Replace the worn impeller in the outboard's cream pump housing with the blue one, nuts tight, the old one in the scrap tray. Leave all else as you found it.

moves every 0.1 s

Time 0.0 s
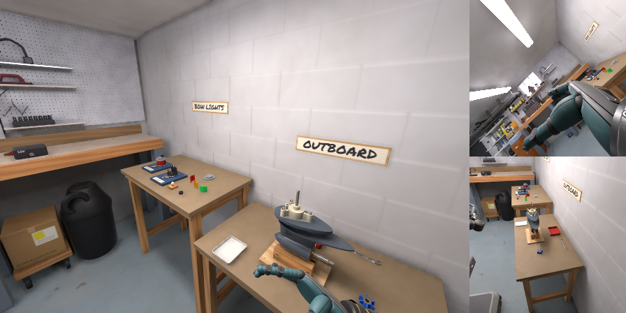C517 R517576303408483464467481592081t513490603i518589604m503590605e553560227 E544518

R501499500
R501497500
R501491500e500491500
R501482500e500482500
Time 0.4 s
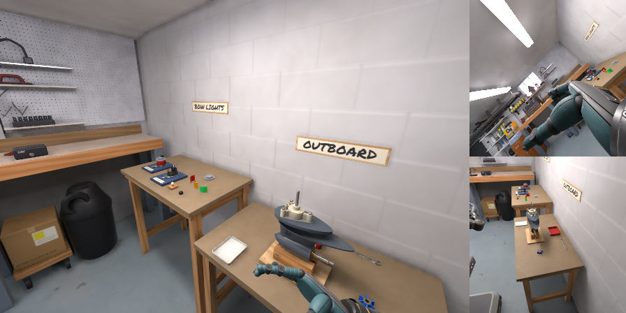C517 R517576303408483464467481592081t513490603i518589604m503590605e553560226 E544518

R501473499e500475499
R501468499e499474498
R501470500e500474498
R502472500e500474500
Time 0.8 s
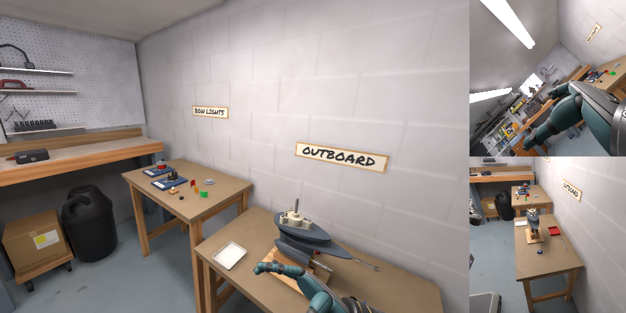C517 R517574303408483464467481592081t513490603i518589604m503590605e553561226 E544518

R501473500e500474500
R502474500e500474500
R501477500e500474502
R501485500e501478503
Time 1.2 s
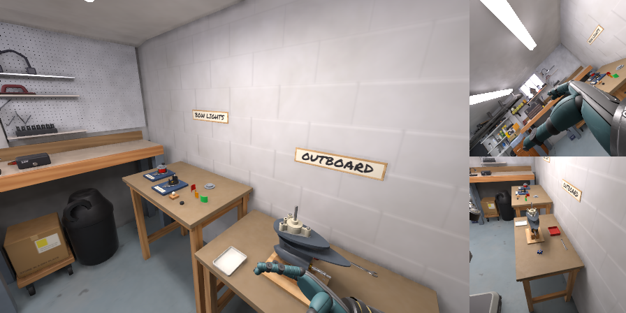C517 R517575303408483464467481592081t513490603i518589604m503590605e553561226 E544518

hold
hold
hold
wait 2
R502499500
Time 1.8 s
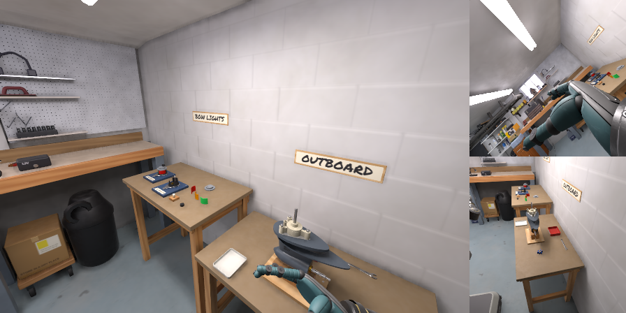C517 R517576303408483464467481592081t513490603i518589604m503590605e553560227 E544518

R506500503500501499500
R518501512500505497500
R537503524500511492500
R562507535500518488500
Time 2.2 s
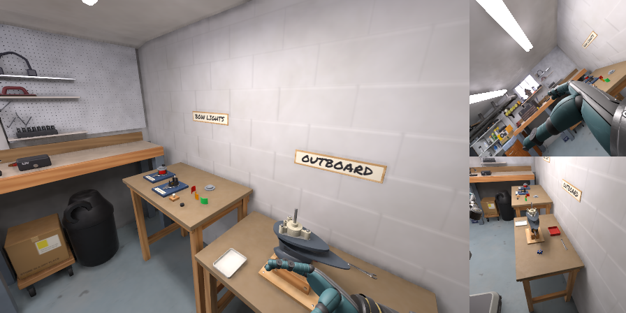C517 R525577309405489471473482595081t513490603i518589604m503590605e554560228 E544518

R589511542499525483500
R616516541497531479500
R642520532494536475500e531508520
R663524514491539472500e539510515
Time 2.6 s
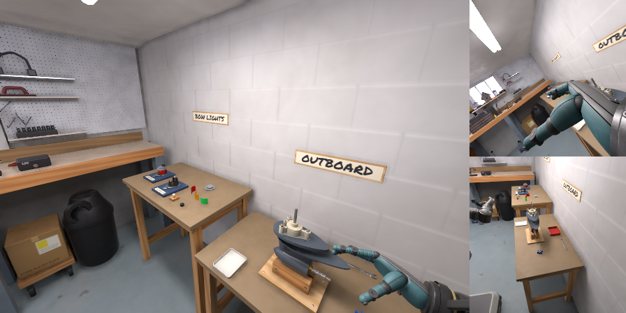C517 R565584323401514507506489599081t513490603i518589604m503590605e560561236 E544518

R678527489488542471500e545512509
R681529462484543472500e545514502
R674529438482543474500e544515494
R656527420480540477500e541515488
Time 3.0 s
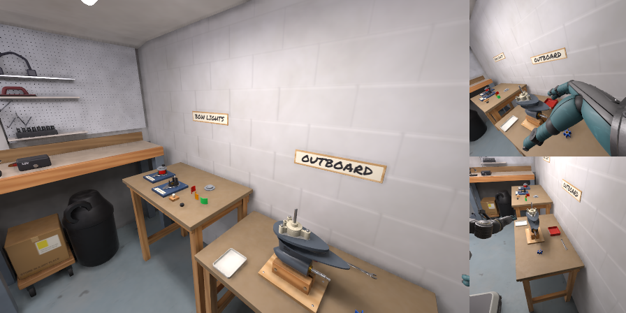C517 R627595312426549546551497586081t513490603i518589604m503590605e576566238 E544518

R632523412481535480500e536514484
R603519415483529484500e528512484
R573513429487522488500e520510485
R544508452491514493500
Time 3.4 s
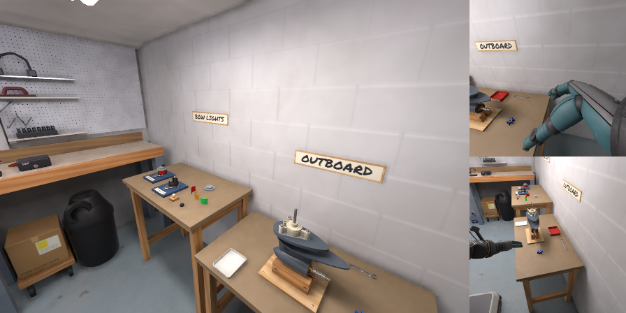C517 R662602286453569555576500565081t513490603i518589604m503590605e587571233 E544518

R521503476
R507501492498503499500
hold
hold
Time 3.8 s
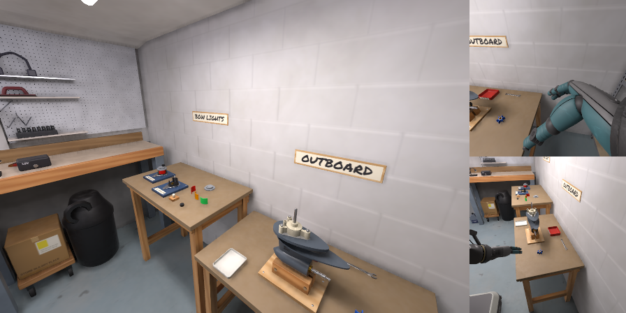C517 R665603282457572555579500562081t513490603i518589604m503590605e589572232 E544518

hold
hold
B501504500
B503511501
B505520501
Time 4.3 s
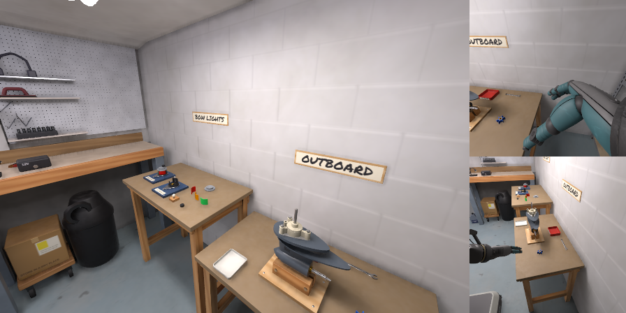C517 R665603282457572555579500562081t513490603i518589604m503590605e588572232 E544518

B508527502
B510535502
B512542502
B513548502
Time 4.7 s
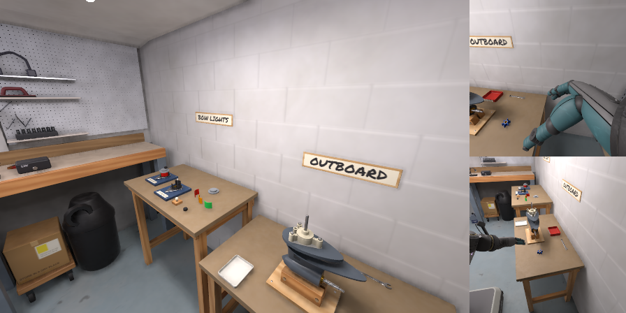C517 R665603282457572555579500562081t513490603i518589604m503590605e588572232 E544518

B515554503
B516559503
B517563504
B518566504
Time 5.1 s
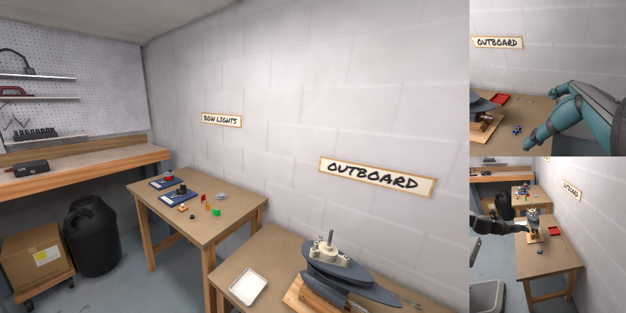C517 R665603282457572555579500562081t513490603i518589604m503590605e588572232 E544518

B519568504
B519570503
B519570504
B519570504
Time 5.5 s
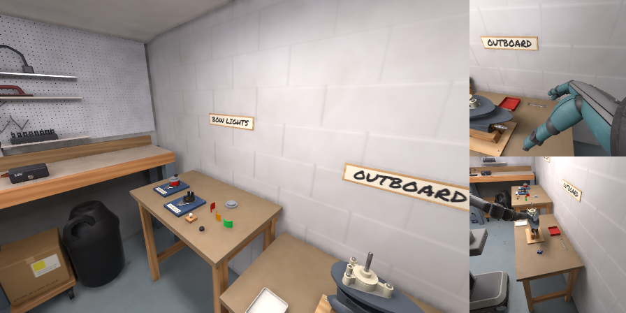C517 R665602282457572555579500562081t513490603i518589604m503590605e587572235 E544518

B519568504
B519566503
B518562503
B516558503
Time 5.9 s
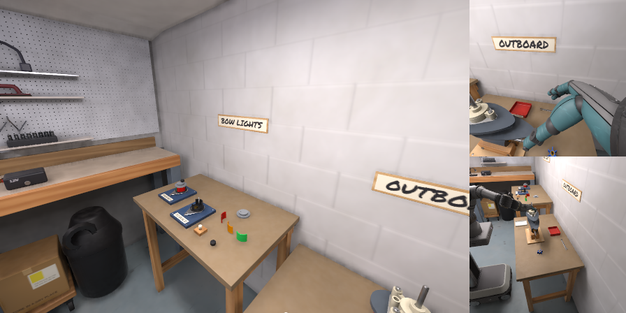C517 R665602282457572555579500562081t513490603i518589604m503590605e589572231 E544518

B514553503
B513547503
R501500499 B511541502
B509534502
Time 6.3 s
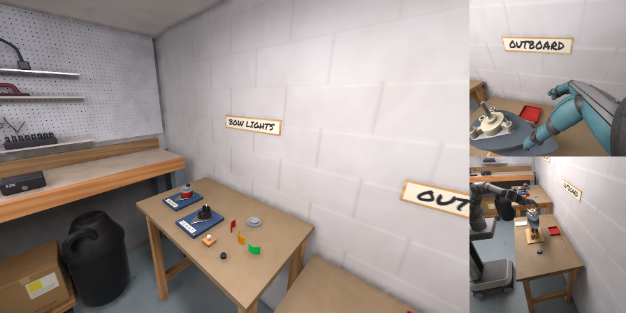C518 R665602282457572555579500562081t513490603i518589604m503590605e589572231 E544518

B507526502
B505518501
B503510500
hold
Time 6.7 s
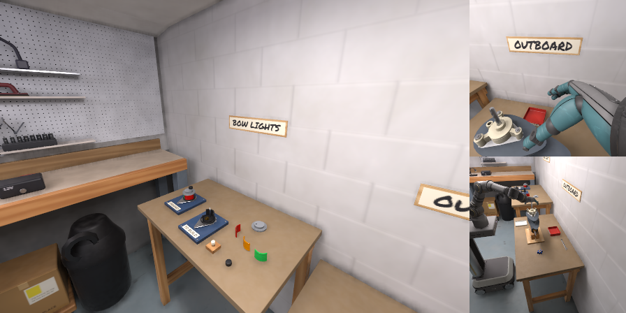C518 R666602282457572555579500562081t513490603i518589604m503590605e589572231 E544518

hold
hold
hold
hold
E494503
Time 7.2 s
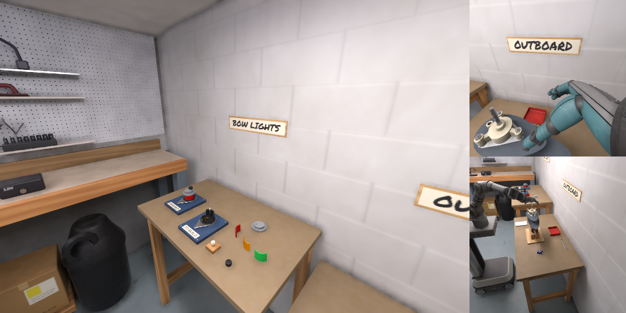C517 R665603282457572555579500562081t513490603i518589604m503590605e589572232 E544518

E474512
E442527
E408543
E380556
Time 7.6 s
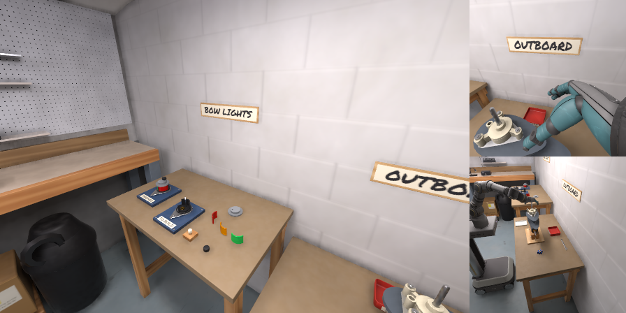C523 R652601312447572546565500576081t513490603i518589604m503590605e586570248 E534523

E364564
E361565
E374559
E400547
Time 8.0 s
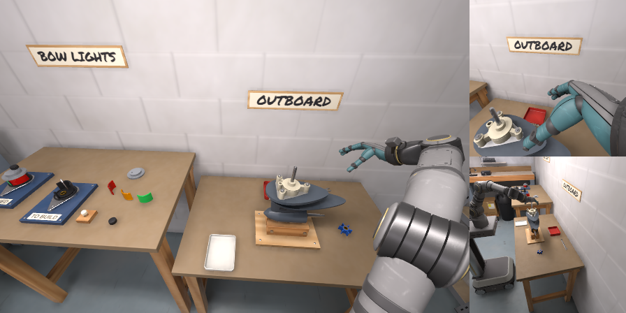C538 R583595381431572510514500599081t513490603i518589604m503590605e562564291 E501538

E436530
hold
hold
hold
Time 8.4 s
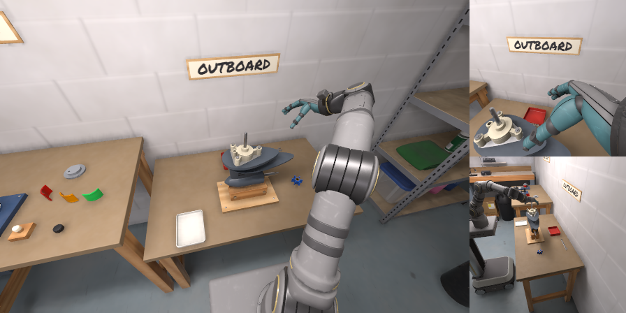C544 R548593396431572495493500600081t513490603i518589604m503590605e547562304 E488544

hold
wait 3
Rm500497500
Ri498500500m500480498
Ri496500500m500457483
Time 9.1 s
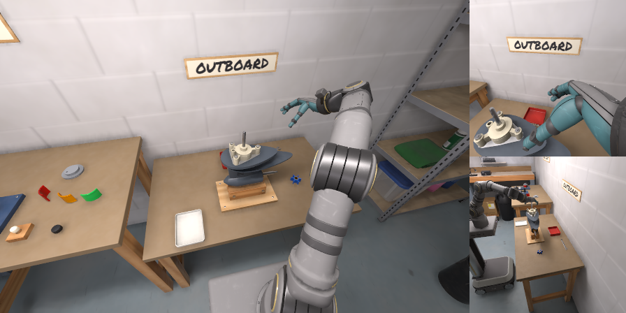C544 R548593396431572494492500600081t513490603i517589604m503578605e547562304 E488544

Ri495500500m501452463
Rm502469463
Rm502488475
hold
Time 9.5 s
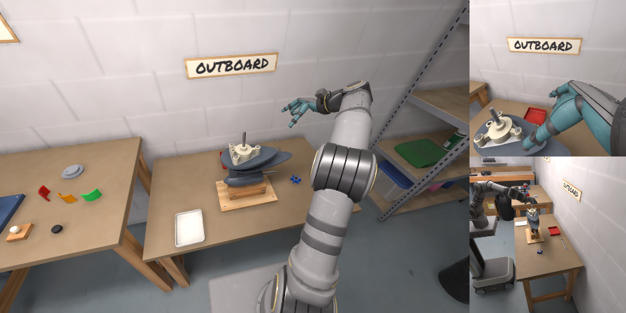C544 R548593396431572494492500600060t513490603i513587604m505538566e547562304 E488544

Rm500499495
Rt500501501i500498501
R496500502500501498500t500507501i500493500
R490501503499503496500t500510499i500488493
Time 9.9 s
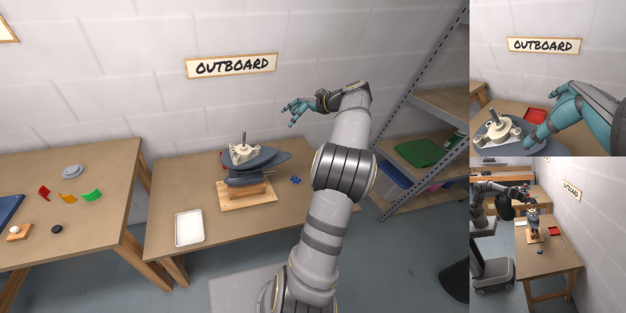C544 R547593396431573495493500600055t513492604i513582605m505537563e546562304 E488544

R480502506499507492500t500512494i500488489
R470503509499510488500i500489487
R464504511499512485500i501490492
R461505513498513484500t497499492i501490496
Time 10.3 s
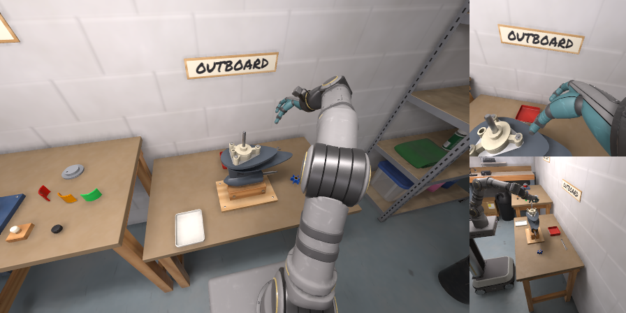C544 R537594399442581501505502600031t513508607i513567592m505537563e540558300 E488544

R460505513498513483500i501491499
R459504513498513483500t499500488i501489500
R459504513498513483500t500506492i501495500
R460506513498513483500t501511495i501495500
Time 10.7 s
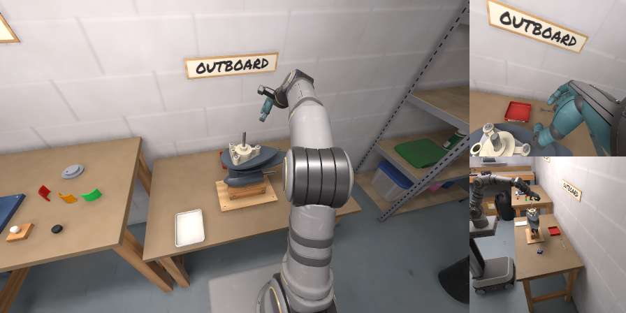C544 R524597404460592506521503598024t513510593i514557592m505537563e532556297 E488544

R462511510498513483500t501510497
R465516506497513483500t501509499i500497500
R468520502495512483500t501510499
R471523500494512483500t500503500i500497499
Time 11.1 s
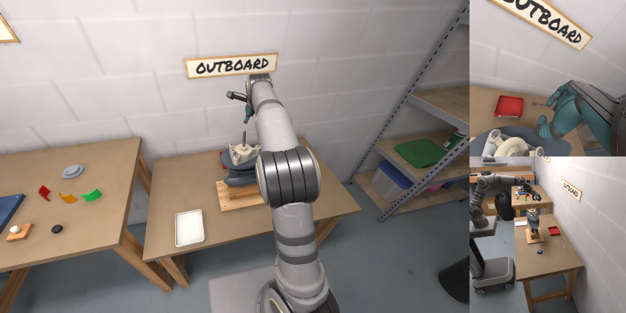C544 R512603406481598506535501594011t514522591i515554592m505537563e522559299 E488544

R473527498494512484500t500506497i502490495m500500498
R475530496494512485500t500499500i500499500m501500500
R481534491495511489500t500502500i500500501
R488538487496509492500t500500501i499505502m500500501
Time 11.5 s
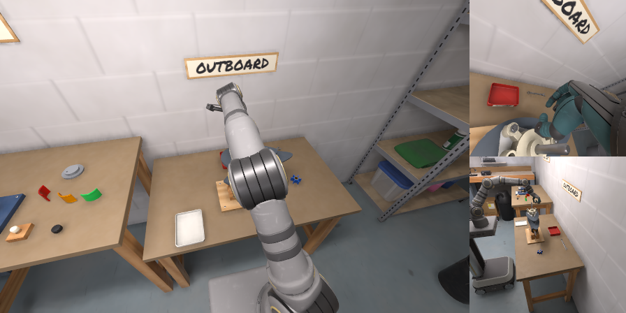C544 R505613403498600501548500588008t514524590i515551591m506537562e512564302 E488544

R495535485498507496500t500502501
R499528487t500501500
R501516492500502500500
hold
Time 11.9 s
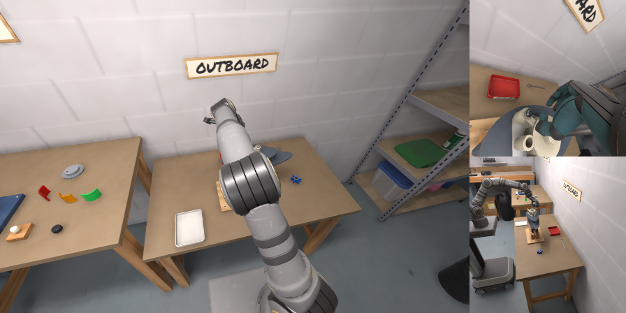C544 R504622399500600500552500585007t514525590i515553591m505537562e508564300 E488544

R501502499
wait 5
R501499500
hold
hold
hold
R501506501
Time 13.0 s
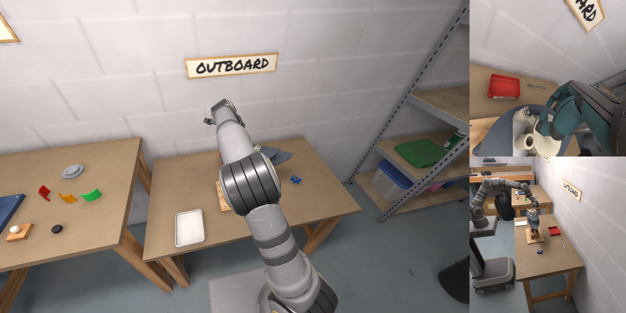C544 R504623399500600500552500585007t514525590i515553591m505537562e508564299 E488544

R501512501500501500500
R501514501
R501511500
R501507500
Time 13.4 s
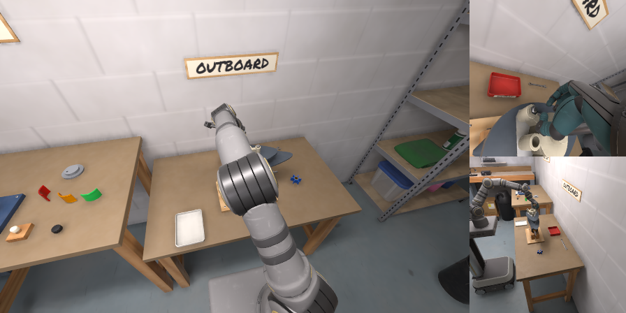C544 R504627399500600500553500585007t514525590i515553591m505537562e507565300 E488544

R500503498
R493501489
R485500481
R475500489
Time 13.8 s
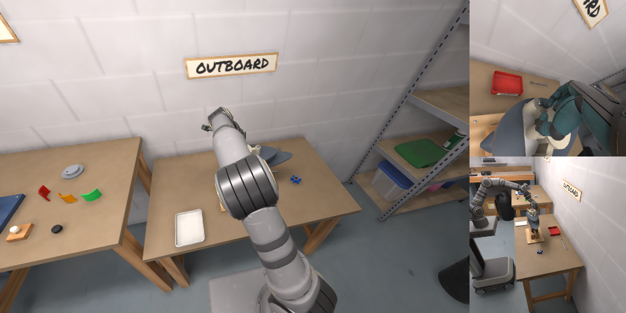C544 R501628395500600500553500585007t514525590i515553591m505537562e507564298 E488544

R471499506
R483500523
R495501529
R518503515
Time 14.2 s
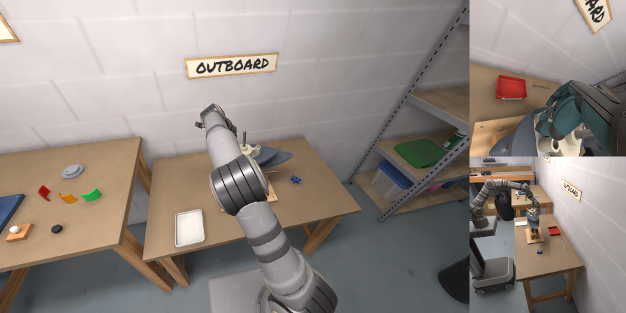C544 R497628402500600500553500585008t514525590i515554591m505537562e504568302 E488544

R530499495i500499500
R519499478
R505499472t495501500
R487500485t493503499
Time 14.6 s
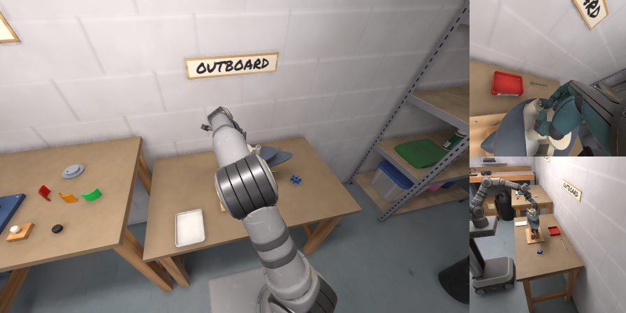C544 R501627396500600500553500585008t515524591i515554592m505537562e506564298 E488544

R473500505
R482501522
R497501528
R519501514i501496498
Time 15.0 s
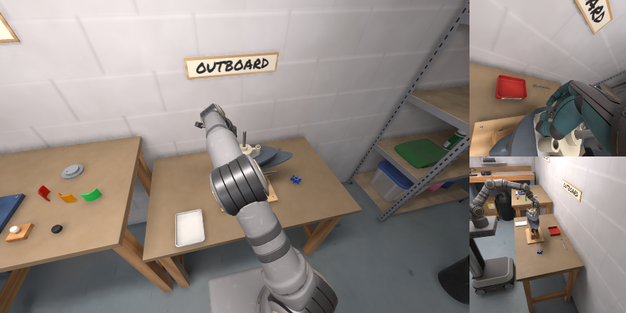C544 R497628402500600500553500585008t514525590i515554592m505537562e504568302 E488544

R530499495i500499499
R519499478
R505500472t495501500
R488500485t493503499
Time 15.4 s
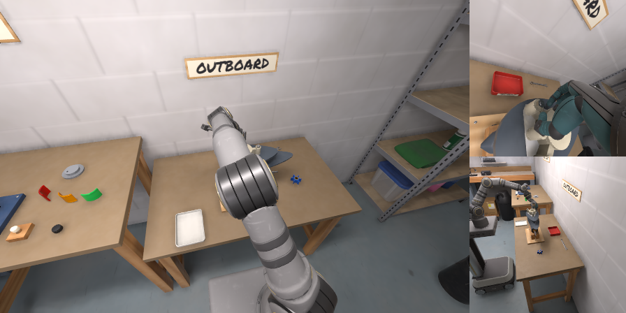C544 R501627396500600500553500585008t515525591i515554591m505537562e506564298 E488544

R472500505t498501500i500500501
R482500522
R494502529
R518502514i501496499
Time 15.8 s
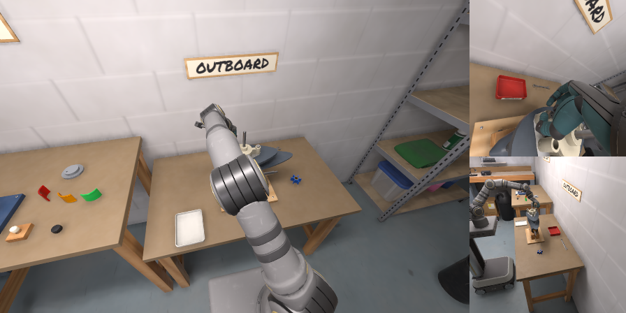C544 R497628402500600500553500585008t514525591i515555592m505537562e504568302 E488544

R530499495
R519499478
R505499473
R484500487t497504498
